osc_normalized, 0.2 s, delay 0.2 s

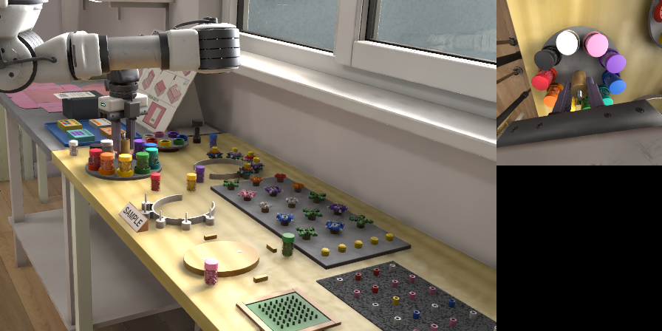R 476 275 59, 0 -1 -100, 89 45 -1, 27. Base. Camera 256 -1178 488, 33 89 -31, 94 -33 5

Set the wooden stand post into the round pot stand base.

[0.001, 0.002, -0.002, 0.000, 0.006, -0.664, 0.71, 0.000, 0.000, 0.000]
